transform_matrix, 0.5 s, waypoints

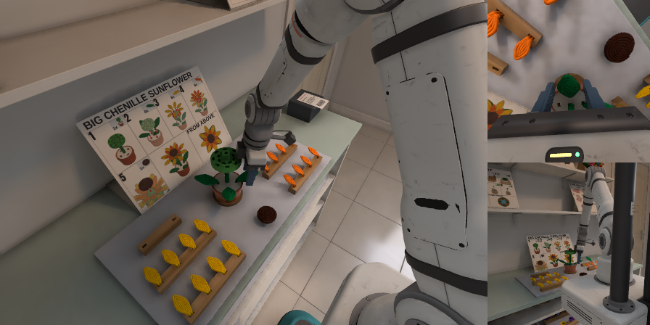R 511 -174 98, 8 9 -99, -72 69 0, 49. Base. Camera 218 222 644, 43 -55 -71, -78 -63 2
matrix: -0.688 -0.721 0.085 0.511 -0.716 0.693 0.088 -0.174 -0.122 0.000 -0.993 0.098; gripper: 0.049
base: 0.000 0.000 0.000

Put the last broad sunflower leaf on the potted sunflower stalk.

matrix: -0.662 -0.745 0.082 0.503 -0.739 0.667 0.090 -0.198 -0.122 -0.001 -0.992 0.127
